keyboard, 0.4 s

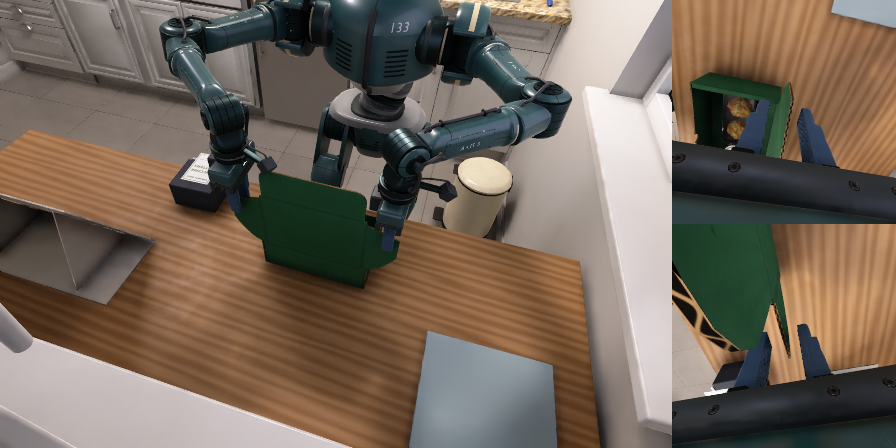R -184 619 607, -1 100 0, -28 0 -96, 30. L 123 618 511, 1 100 -1, -32 0 -95, 32. Base. Camera 1621, 2 75 66, 100 -3 0

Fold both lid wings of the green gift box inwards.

R> d6 f1 w13 e20 x5 L> d2 w13 q20 x5
